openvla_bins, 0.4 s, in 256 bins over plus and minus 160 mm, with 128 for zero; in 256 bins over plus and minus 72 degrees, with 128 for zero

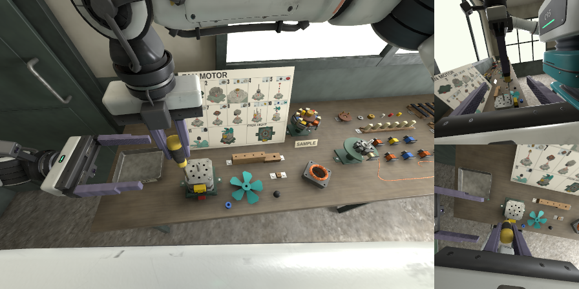R -89 16 349, 0 59 81, 99 -12 9, 28. L -179 37 363, 99 -5 10, 10 81 -58, 112. Base. Head -1 54. Camera 1353, 0 -59 -81

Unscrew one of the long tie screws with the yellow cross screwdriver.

129 128 128 128 182 202 0 128 128 128 128 128 128 224 128 128 128 128 128
